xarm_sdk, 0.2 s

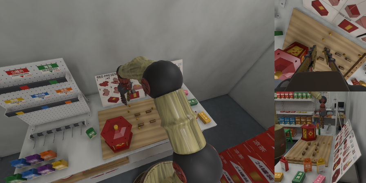R 613 206 214, -2 0 -100, 66 -75 -1, 28. Camera 57 185 945, 66 -7 -75, -11 -99 0
arm.set_servo_cartesian([613.4, 206.0, 214.5, -179.3, 0.6, 41.4])
arm.set_gripper_position(181)

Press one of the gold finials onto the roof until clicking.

arm.set_servo_cartesian([628.8, 200.1, 159.1, -179.9, 0.0, 41.4])
